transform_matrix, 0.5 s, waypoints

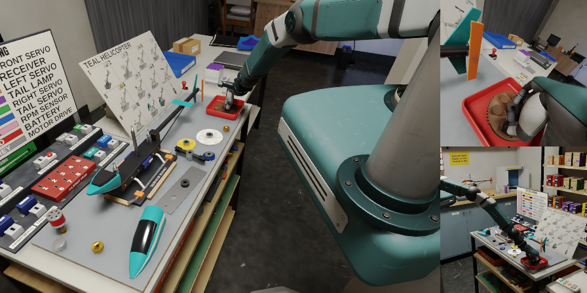R 773 131 26, 5 27 -96, 98 -21 -1, 10, tips 17 29 107, 18 63 109, 7 45 63. Base. Camera -188 359 604, 76 -17 -63, -18 -98 5
matrix: 0.201 0.978 0.052 0.773 0.940 -0.207 0.270 0.131 0.275 -0.005 -0.962 0.026; gripper: 0.010; thumb: 0.017 0.029 0.107; index: 0.018 0.063 0.109; middle: 0.007 0.045 0.063
base: 0.000 0.000 0.000

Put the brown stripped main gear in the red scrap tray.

matrix: 0.199 0.978 0.054 0.774 0.940 -0.207 0.271 0.130 0.276 -0.003 -0.961 0.023; gripper: 0.008; thumb: 0.017 0.030 0.107; index: 0.018 0.062 0.108
